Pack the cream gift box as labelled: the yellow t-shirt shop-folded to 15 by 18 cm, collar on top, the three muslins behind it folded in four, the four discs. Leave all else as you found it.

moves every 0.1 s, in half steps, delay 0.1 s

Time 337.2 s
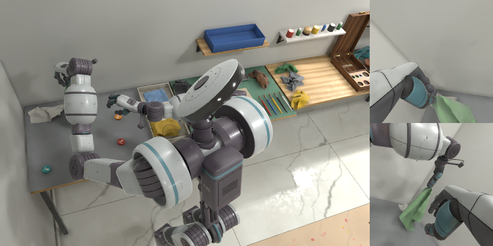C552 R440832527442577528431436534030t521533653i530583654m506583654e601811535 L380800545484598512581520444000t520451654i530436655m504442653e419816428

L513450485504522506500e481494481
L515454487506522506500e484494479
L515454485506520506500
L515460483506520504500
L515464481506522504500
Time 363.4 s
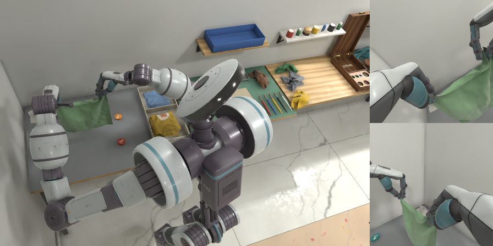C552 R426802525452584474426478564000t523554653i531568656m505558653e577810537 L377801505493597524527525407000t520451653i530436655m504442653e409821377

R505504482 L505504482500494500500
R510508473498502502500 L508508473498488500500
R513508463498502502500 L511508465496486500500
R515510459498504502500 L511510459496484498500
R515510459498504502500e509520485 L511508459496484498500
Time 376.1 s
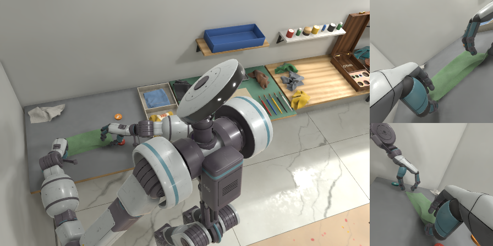C552 R432874504454589497416457533031t521532653i530583654m506584654e594836511 L378873481495597525519525405031t521467653i530416654m506416654e431831340

R519438491502498500500t500492500i500508500m500508500e514478525 L501444488
R517438491502496498500t500490500i500510500m500510500e508472533 L501438486
R506454494503488492500t500490500i500510500m500510500e492456554 L501446492498500500500
R494476498505480486500e475440572 L496460496496500500500
R486490503507474482500e460428581 L494470500494500498500
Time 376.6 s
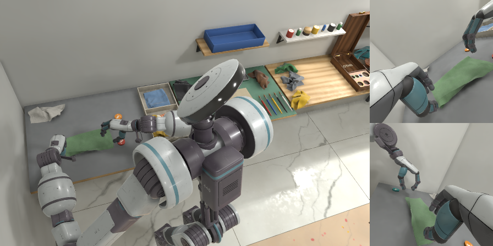C552 R435861502458591496412460526057t521519653i530597654m506597654e594828521 L378859478495597524519524405031t521467653i530416654m506416654e427827337

R480492503507472482500e452422579 L492468501494500498500
R476494502507470482500e444420574 L494470500492500497500
R472494502507472482500e435418567 L492472497492500499500
R466494503507472482500e425418561 L492476497494500498500
R458494505507472482500e418418552 L492476497494500498500
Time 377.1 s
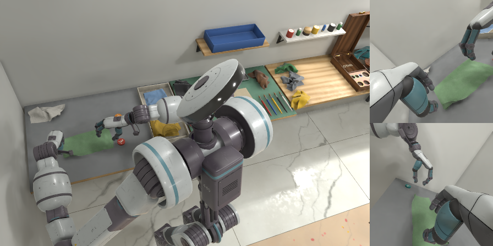C552 R431861502471596495404471504059t521518653i530598654m506598654e579809538 L376853478496598518520519404031t521467653i530416654m506416654e422823339

R451496506505472480500e409418543 L492482497494500498500
R443496508505472480500 L490482499494500500500
R437494509507472482500 L488486497494500500500
R429498511507472482500 L488488495492500499500
R421498514507472482500 L488490497492500497500
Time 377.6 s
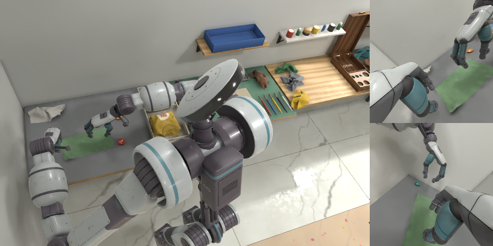C552 R418860504487599496403487479059t521518653i530598654m506598654e555790545 L374849477497599513520513403031t521467653i530416654m506416654e417820341

R417498516507474482500 L488492497494500498500
R427498513507478486500 L490498497496500498500
R445500510505484490500 L494498498498500500500
R469498506 L498496500498500500500
R490498503
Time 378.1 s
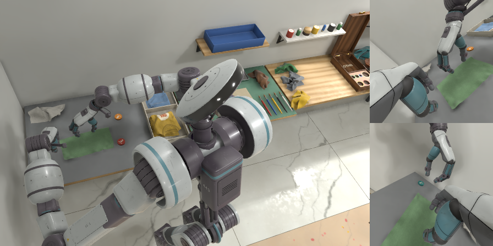C552 R401860508500600499408500460059t521518653i530598654m506598654e533784539 L372847476498600509520509402031t521467653i530416654m506416654e415818342

hold
hold
hold
R500510496
R503520492
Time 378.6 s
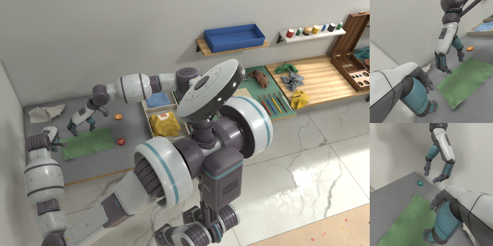C552 R401860508500600499408500460059t521518653i530598654m506598654e533784539 L372847477498600508520508402031t521467653i530416654m506416654e415818343

R505534490
R507540490
R505542490500502500500e499514492
R505540490
R502534494
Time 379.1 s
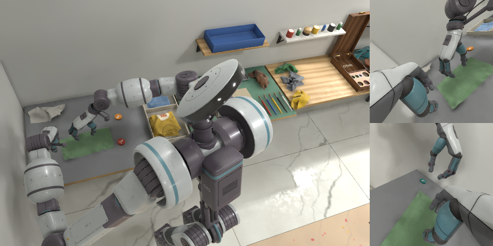C552 R402869506500600500408500461059t521518653i530598654m506598654e533788537 L372847477498600508520509402031t521467653i530416654m506416654e415818343

R502534496
R500530498
R500528500
R500528500
R500524500
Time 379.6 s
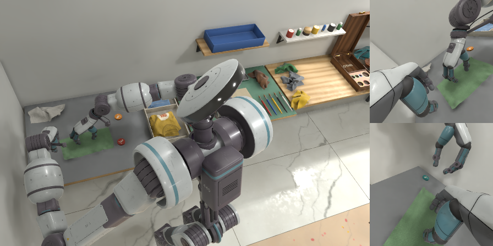C552 R402876505500600499408500461059t521518653i530598654m506598654e532792534 L372847477498600508520508402031t521467653i530416654m506416654e415818343

R500518500
R500512500
hold
hold
hold
